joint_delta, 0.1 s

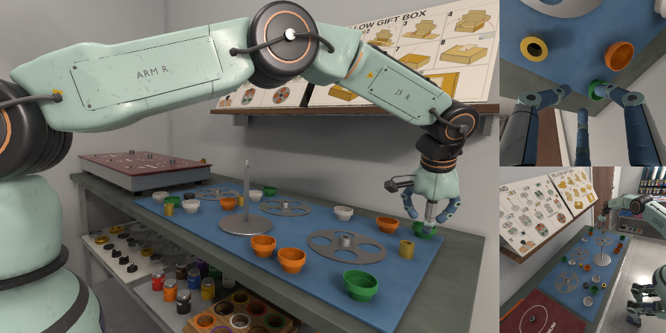R joints 33 56 48 28 52 -58, 652 -343 76, 41 9 -91, 89 19 42, 42, tips 0 -29 147, 25 15 147, -25 14 146. Torso joints 230. Base. Camera -63 -448 291, 72 68 -17, 69 -72 2

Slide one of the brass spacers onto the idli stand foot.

R505477541512491473500i500500499m500500500 B500500500
